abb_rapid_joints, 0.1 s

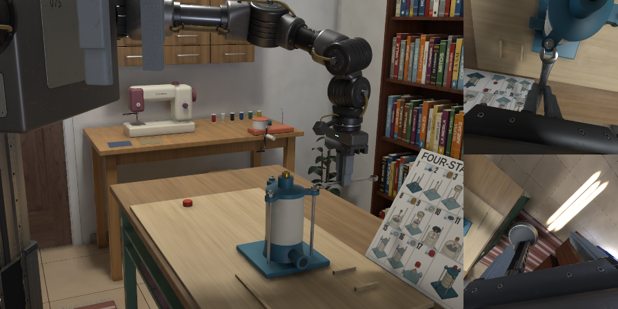R joints -19 135 29 111 -74 40 136, 426 -434 537, 0 0 -100, 0 -100 0, 110. L joints 89 28 -110 64 -71 8 162, 625 316 208, 0 0 -100, -55 83 0, 13. Torso joints 929. Base. Camera 622 -880 579, -21 94 -26, 98 22 0
T_ROB_R: MoveAbsJ [-19.2,135.3,28.6,110.9,-73.9,39.6,136.1], vmax, fine, tool0;
T_ROB_R: g_MoveTo 110.0;
T_ROB_L: MoveAbsJ [89.1,27.5,-110.0,63.9,-71.1,7.9,161.6], vmax, fine, tool0;
T_ROB_L: g_MoveTo 13.4;
Set_torso [928.5];
Set_base [0.0,0.0,0.0];

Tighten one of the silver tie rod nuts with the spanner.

T_ROB_L: MoveAbsJ [89.1,28.1,-109.2,66.9,-71.6,6.7,163.7], vmax, fine, tool0;
T_ROB_L: g_MoveTo 11.4;
Set_base [-0.1,0.1,0.0];
